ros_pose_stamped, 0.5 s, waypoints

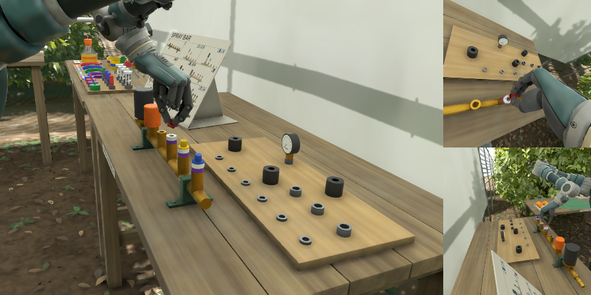R 405 -76 142, -1 -1 -100, 76 -65 0, 4, tips 15 37 124, 24 55 125, 6 57 125, -10 42 56, -22 41 51. Base. Camera 94 -815 369, 48 81 -34, 87 -49 4
pose: {position: {x: 0.4053, y: -0.0758, z: 0.1416}, orientation: {x: 0.909, y: 0.418, z: -0.005, w: 0.004}}
gripper: {position: 0.0041}
thumb: {thumb_x: 0.0151, thumb_y: 0.0369, thumb_z: 0.1239}
index: {index_x: 0.0243, index_y: 0.0548, index_z: 0.1250}
middle: {middle_x: 0.0061, middle_y: 0.0573, middle_z: 0.1251}
ring: {ring_x: -0.0102, ring_y: 0.0419, ring_z: 0.0562}
little: {little_x: -0.0217, little_y: 0.0414, little_z: 0.0514}
base: {forward: 0.0000, left: 0.0000, turn_left: 0.000}

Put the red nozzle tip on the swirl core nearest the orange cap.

pose: {position: {x: 0.4039, y: -0.0730, z: 0.1323}, orientation: {x: 0.907, y: 0.422, z: -0.002, w: 0.004}}
gripper: {position: 0.0000}
thumb: {thumb_x: 0.0157, thumb_y: 0.0453, thumb_z: 0.1211}
index: {index_x: 0.0234, index_y: 0.0508, index_z: 0.1233}
middle: {middle_x: 0.0060, middle_y: 0.0530, middle_z: 0.1231}
ring: {ring_x: -0.0104, ring_y: 0.0421, ring_z: 0.0558}
little: {little_x: -0.0211, little_y: 0.0405, little_z: 0.0522}
base: {forward: 0.0000, left: -0.0001, turn_left: 0.000}
